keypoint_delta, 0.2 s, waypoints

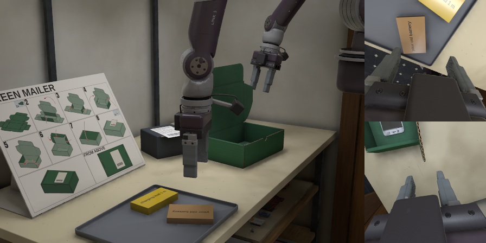R 273 275 1583, -24 96 -16, -75 -8 66, 44. L 30 339 958, 0 100 1, 28 -1 96, 90. Base. Camera 455, 0 24 97, 100 0 0

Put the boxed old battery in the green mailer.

R500500500500500500500500500 L492527481481501501517500494 B500500500
